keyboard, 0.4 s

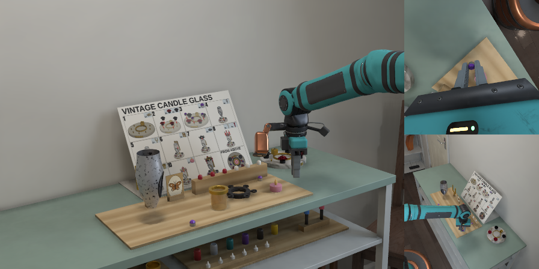R 265 565 1561, 0 100 0, 2 0 -100, 15. Camera 1424, -1 27 96, 100 4 0

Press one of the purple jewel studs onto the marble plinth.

> d17 r12 w96 x15
